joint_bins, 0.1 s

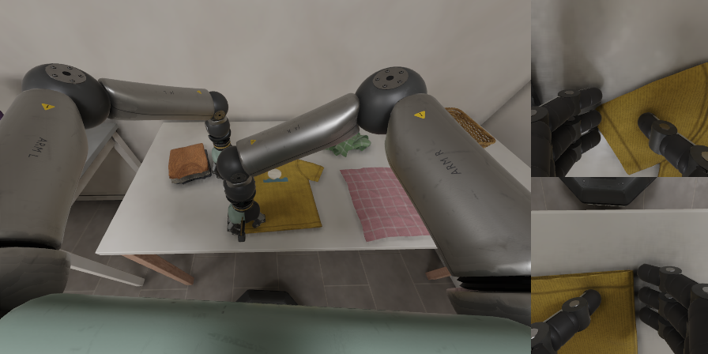R joints 99 -5 -114 103 -64 3 100, 382 78 19, 0 0 -100, -13 99 0, 34, tips 0 -27 145, 23 25 146, 0 25 146, -23 25 146. L joints 100 21 -125 78 -61 15 -115, 610 176 18, 0 0 -100, 13 -99 0, 34, tips 0 27 145, 23 -25 146, 0 -25 146, -23 -25 146. Torso joints 692. Base. Camera 129 4 612, 61 3 -79, 4 -100 0

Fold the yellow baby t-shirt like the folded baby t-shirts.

128 128 128 128 128 128 128 62 128 125 129 128 129 128 128 129 128 128 129 128 128 128 128 128 128 128 128 38 128 122 126 128 130 127 128 130 127 128 130 127 128 128 128 128
